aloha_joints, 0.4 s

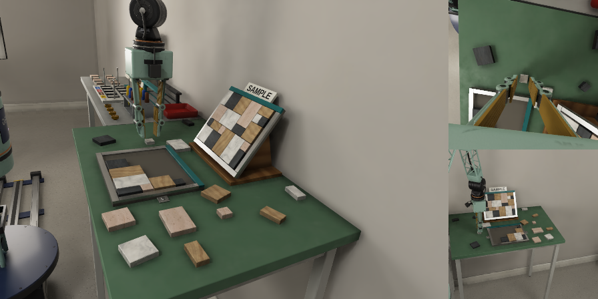R joints 35 38 121 -2 21 -125, 559 -371 51, -1 -1 -100, 100 4 -1, 34. Torso joints 164. Base. Camera 309 -1283 384, 46 80 -38, 88 -47 8
[0.606, 0.670, 2.111, -0.033, 0.361, -2.181, 0.20, 0.164, 0.000, 0.000, 0.000]

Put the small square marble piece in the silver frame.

[0.609, 0.669, 2.113, 0.004, 0.359, -2.218, 0.20, 0.164, 0.000, 0.000, 0.000]
